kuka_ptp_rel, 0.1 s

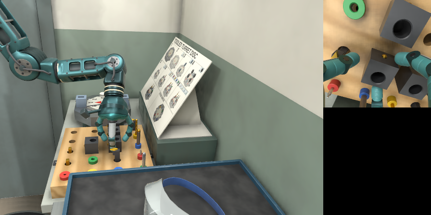R joints -3 23 76 -40 -96 -96, 512 -51 928, 0 0 -100, -6 100 0, 59, tips 0 -38 152, 33 19 152, -32 19 152. Torso joints 822. Base. Camera 636 -767 1387, 3 91 -42, 100 0 6

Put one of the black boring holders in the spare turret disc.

GRIP(50.6)
SET_thumb({thumb_x 0.0, thumb_y 6.0, thumb_z 0.0})
SET_index({index_x -5.0, index_y -2.0, index_z 0.0})
SET_middle({middle_x 5.5, middle_y -2.9, middle_z 0.8})
